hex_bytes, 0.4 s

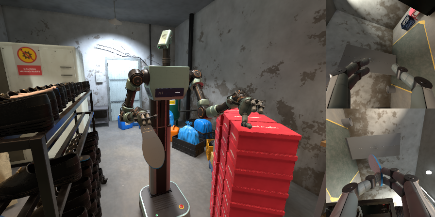R -73 217 634, 29 -1 -96, -4 -100 0, 0, tips 0 -6 142, 12 9 144, -12 8 144. L 339 153 536, -28 20 -94, -16 96 25, 49, tips 0 34 146, 12 -33 146, -12 -33 147. Camera 407, 0 21 98, 100 0 0

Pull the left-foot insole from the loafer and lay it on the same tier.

60F76C5FB7B3609772FFF8008008008008008008008008008008008008008008009B0800800800800800800800800800
